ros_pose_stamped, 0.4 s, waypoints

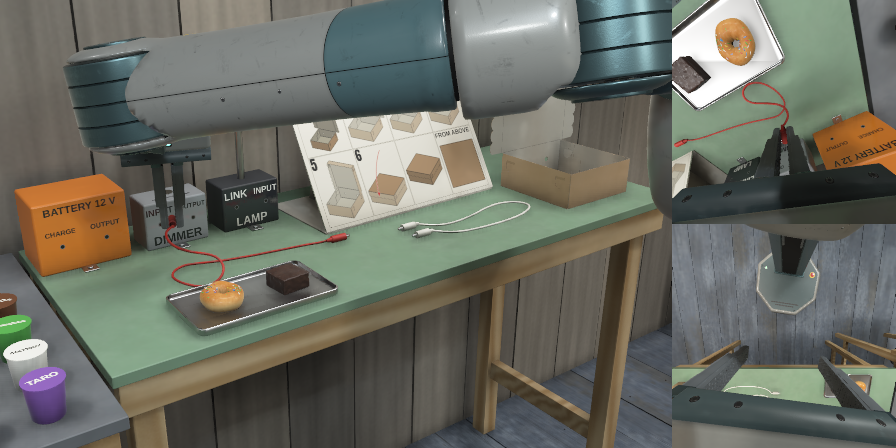R 361 22 332, 0 0 -100, 0 100 0, 128. L 739 453 92, 29 -6 -95, 20 98 0, 11. Base. Camera -399 702 522, 84 -40 -36, -43 -90 -2
right_pose: {position: {x: 0.3615, y: 0.0216, z: 0.3324}, orientation: {x: 0.000, y: -1.000, z: 0.001, w: 0.001}}
right_gripper: {position: 0.1280}
left_pose: {position: {x: 0.7390, y: 0.4534, z: 0.0920}, orientation: {x: 0.099, y: 0.983, z: -0.016, w: 0.151}}
left_gripper: {position: 0.0113}
base: {forward: 0.0000, left: 0.0000, turn_left: 0.000}

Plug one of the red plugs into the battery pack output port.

right_pose: {position: {x: 0.3615, y: 0.0217, z: 0.3323}, orientation: {x: 0.000, y: -1.000, z: 0.001, w: 0.001}}
left_pose: {position: {x: 0.7615, y: 0.5293, z: 0.0640}, orientation: {x: -0.058, y: 0.987, z: 0.011, w: 0.152}}
left_gripper: {position: 0.0000}
base: {forward: -0.0001, left: 0.0000, turn_left: 0.000}
